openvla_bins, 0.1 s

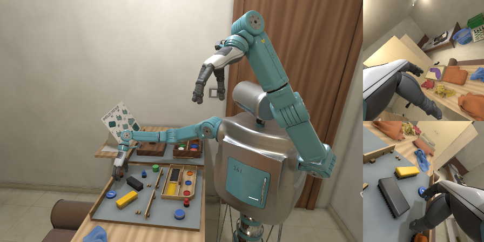R -338 306 1255, 2 92 39, -35 37 -86, 69, tips 15 4 125, 24 88 126, 7 89 125. L 77 -64 591, -12 96 25, 66 -11 74, 96, tips 15 12 123, 21 -106 124, 4 -106 125. Base. Camera 847, -1 -92 -39

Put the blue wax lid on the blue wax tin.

122 134 114 127 118 123 184 128 128 128 128 128 128 128 128 128 128 128 128 128 128 128 255 128 128 128 128 128 128 128 128 128 128 128 128
